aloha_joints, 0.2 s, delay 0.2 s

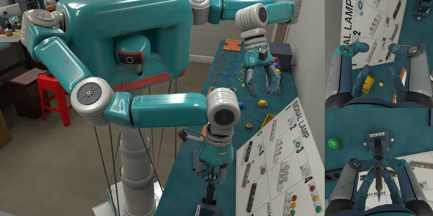R joints 71 6 -50 55 -121 97 155, 521 -9 968, -1 0 -100, 19 98 0, 11, tips 0 -13 122, 12 0 123, 0 12 122, -13 0 123. L joints 67 69 -55 133 -112 85 -5, 432 235 1106, 46 -6 -88, 10 -99 12, 50, tips 0 31 123, 32 0 124, 0 -32 123, -32 0 123. Torso joints 535. Base. Camera 871 -360 1489, -73 42 -54, 51 86 -1
[1.170, 1.210, -0.954, 2.314, -1.950, 1.488, -0.093, 0.39, 0.000, 0.031, 0.123, 0.032, 0.000, 0.124, 0.000, -0.032, 0.123, -0.032, 0.000, 0.123, 1.240, 0.113, -0.879, 0.963, -2.120, 1.693, 2.701, 0.09, 0.000, -0.013, 0.122, 0.012, 0.000, 0.123, 0.000, 0.012, 0.122, -0.013, 0.000, 0.123, 0.535, 0.000, 0.000, 0.000]

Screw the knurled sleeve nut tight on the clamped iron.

[1.169, 1.210, -0.954, 2.313, -1.950, 1.487, -0.094, 0.39, 0.000, 0.031, 0.123, 0.032, 0.000, 0.123, 0.000, -0.032, 0.123, -0.032, 0.000, 0.123, 1.249, 0.114, -0.893, 0.957, -2.110, 1.687, 2.617, 0.11, 0.000, -0.015, 0.123, 0.014, 0.000, 0.123, 0.000, 0.014, 0.123, -0.015, 0.000, 0.123, 0.535, 0.000, 0.000, 0.000]
